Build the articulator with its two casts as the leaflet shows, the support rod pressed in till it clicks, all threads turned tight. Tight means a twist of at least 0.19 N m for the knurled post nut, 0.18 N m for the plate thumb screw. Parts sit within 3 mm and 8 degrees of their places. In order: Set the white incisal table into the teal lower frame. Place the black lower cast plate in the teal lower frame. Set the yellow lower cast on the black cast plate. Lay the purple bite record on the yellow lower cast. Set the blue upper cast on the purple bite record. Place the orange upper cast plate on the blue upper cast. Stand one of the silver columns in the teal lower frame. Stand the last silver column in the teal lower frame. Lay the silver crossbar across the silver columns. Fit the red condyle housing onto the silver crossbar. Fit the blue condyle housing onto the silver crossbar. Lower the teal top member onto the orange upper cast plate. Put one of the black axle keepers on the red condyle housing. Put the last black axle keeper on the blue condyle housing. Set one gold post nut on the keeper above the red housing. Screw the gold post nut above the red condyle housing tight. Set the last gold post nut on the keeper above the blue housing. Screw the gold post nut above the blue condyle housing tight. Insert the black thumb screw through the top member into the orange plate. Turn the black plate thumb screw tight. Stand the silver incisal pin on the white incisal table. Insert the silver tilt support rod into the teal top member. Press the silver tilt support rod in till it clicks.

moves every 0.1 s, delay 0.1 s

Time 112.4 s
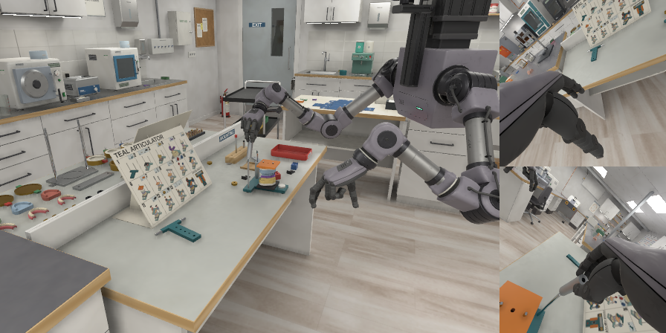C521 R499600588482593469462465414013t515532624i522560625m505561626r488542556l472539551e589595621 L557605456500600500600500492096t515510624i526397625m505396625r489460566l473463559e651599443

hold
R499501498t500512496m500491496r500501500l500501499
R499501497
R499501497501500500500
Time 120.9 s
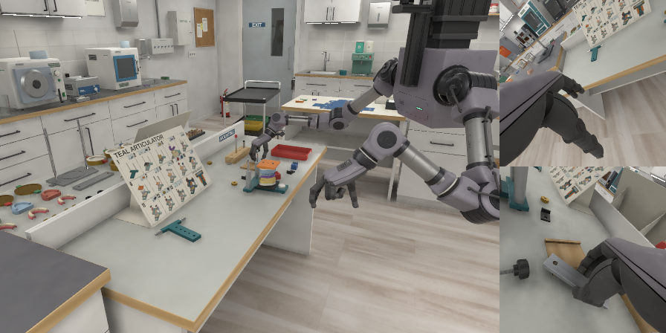C521 R509653670495599490408491461024t515528624i522567625m505566625r489540559l473537554e607595656 L557605456500600500600500492096t515510624i526397625m505396625r489460566l473463559e651599443

R500490500m500494498r500501498l500501498
R500480500
R499468501
R500459500r500501499l500501499
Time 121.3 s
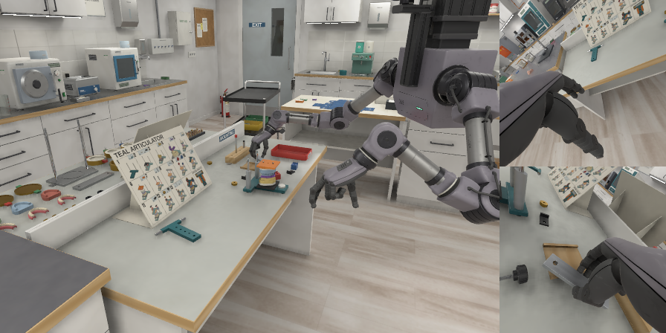C521 R509646670495599490408491461024t515528624i522567625m505566625r488541557l473538552e609594659 L557605456500600500600500492096t515510624i526397625m505396625r489460566l473463559e651599443

R500453500
R500451500
R499448500r500501499l500501499
R499450500
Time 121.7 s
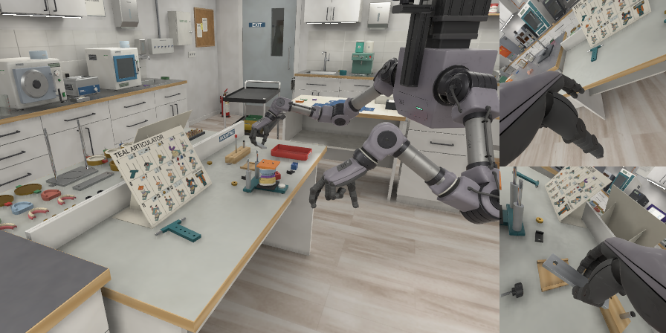C521 R509625670495599490408491462024t515528624i522567625m505566625r488542556l472539552e611590665 L557605456500600500600500492096t515510624i526397625m505396625r489460566l473463559e651599443

R500452500
R500459500
R500466500
R500476500
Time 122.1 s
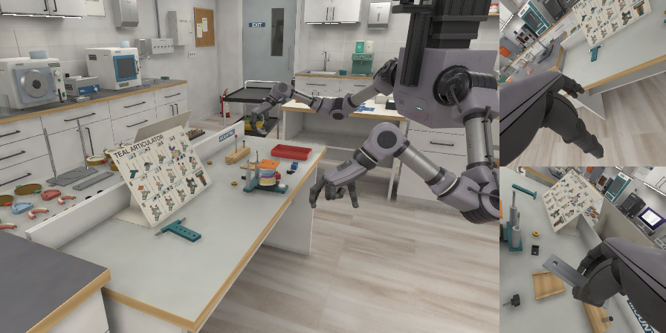C521 R509608670495599490408491461024t515528624i522567625m505566625r488543556l472540551e610584670 L557605456500600500600500492096t515510624i526397625m505396625r489460566l473463559e651599443

R500487500
hold
hold
hold
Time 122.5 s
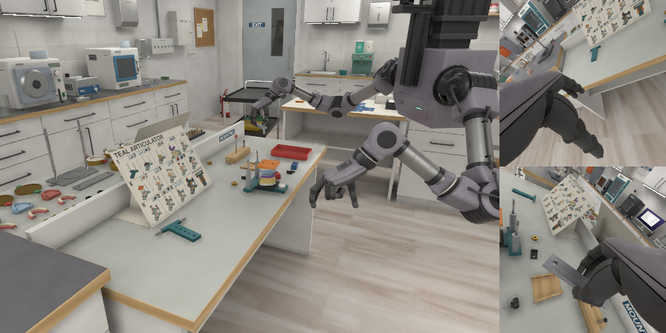C521 R509605670495599490408491461024t515528624i522567625m505566625r488543556l472540551e609583670 L557605456500600500600500492096t515510624i526397625m505396625r489460566l473463559e651599443

hold
B496498507
B489495521
B481490537
B474486550
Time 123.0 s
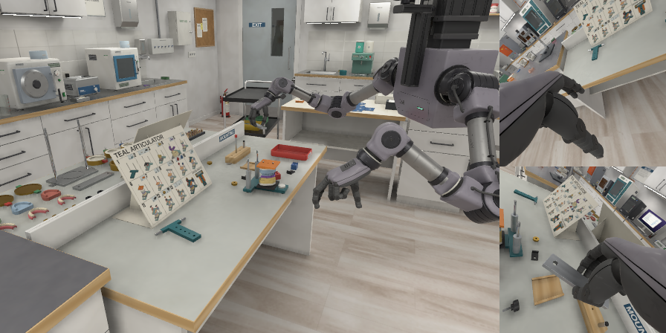C521 R508605665495599489410491458024t515528624i522567625m505566625r488543556l472540551e607583669 L563605453500600500600500496096t515510624i526397625m505396625r489460566l473463559e660599445

B468483561
B464481569
B462480573
B461479574
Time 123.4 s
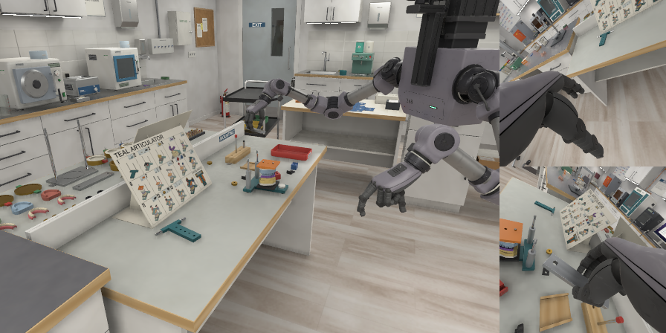C521 R503605640498599489421491440024t515528624i522567625m505566625r488543556l472540551e599583665 L602605445499600500599500517096t515510624i526397625m505396625r489460566l473463559e696599456

B462480573
B465481569
B469483560
B475487549
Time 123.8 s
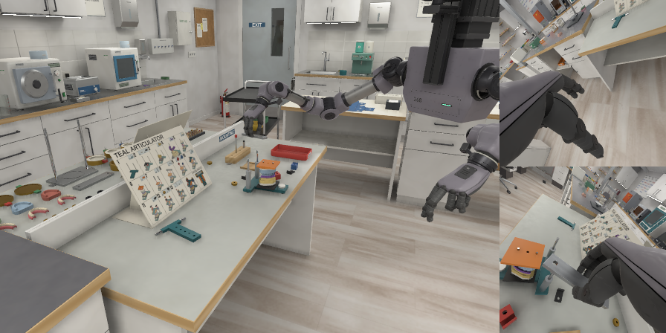C521 R503605616500599488434491425024t515528624i522567625m505566625r488543556l472540551e593583660 L639605444499600500593501536096t515510624i526397625m505396625r489460566l473463559e729599474

Rt499510498 B482491535
B490495520
hold
hold
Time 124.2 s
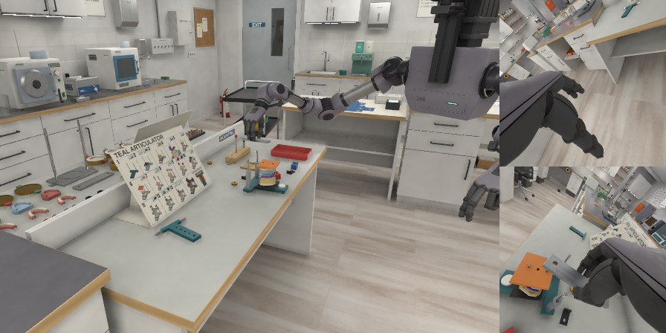C521 R504605608501599489439491421024t514528624i522567625m505566625r488543556l472540551e591583658 L652605446499600500590501543096t515510624i526397625m505396625r489460566l473463559e740599482

hold
hold
hold
Rt502511497
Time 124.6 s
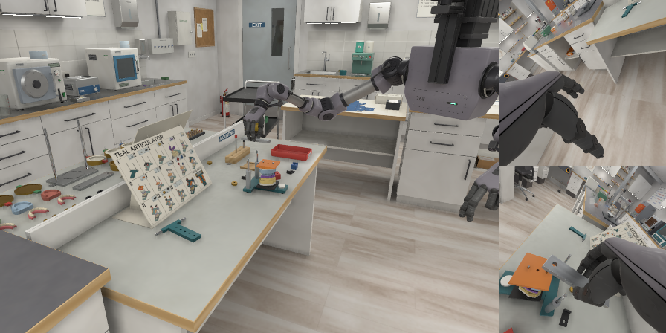C521 R504605608501599488439491421024t514528624i522567625m505566625r488543556l472540551e591583658 L652605446500600500591500542096t515510624i526397625m505396625r489460566l473463559e739599481

hold
hold
R500500498500505501500
R500501496500510502500
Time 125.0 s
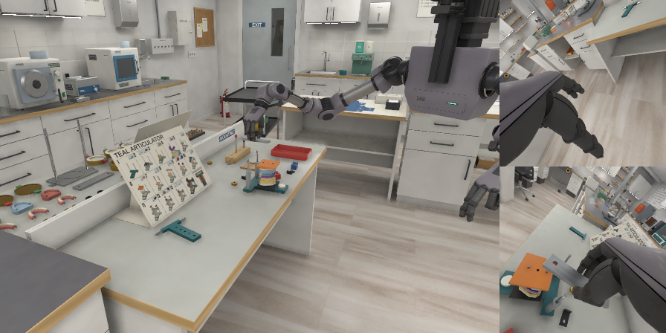C521 R504605608500599488437491423023t515528624i522567625m505566625r488543556l472540551e591583658 L652605446500600500591500542096t515510624i526397625m505396625r489460566l473463559e739599481

R500503494500516503500
R500503493500521505500
R500504491500525506500
R500504489500526506500
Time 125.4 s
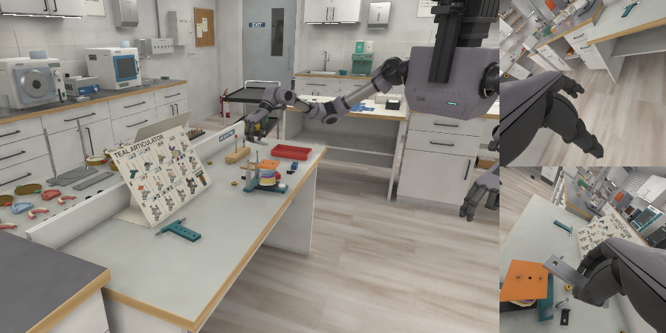C521 R504606605489599490416486447023t515528624i522567625m505566625r488543556l472540551e596591657 L652605446500600500591500542096t515510624i526397625m505396625r489460566l473463559e739599481

R500504489500527506500
R500504490500527506500
R500504490501528506500
R499504488501528506500
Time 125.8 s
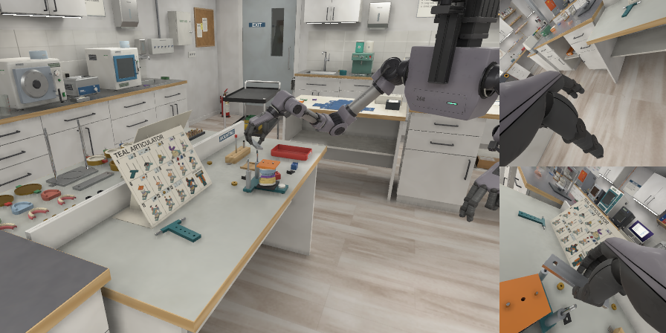C521 R503608601478597497404478484023t515528624i522567625m505566625r488543556l472540551e602601641 L652605446500600500591500542096t515510624i526397625m505396625r489460566l473463559e739599481

R499504488501527505500
R500505489501527505500
R500506489501526505500
R499508490501523505500
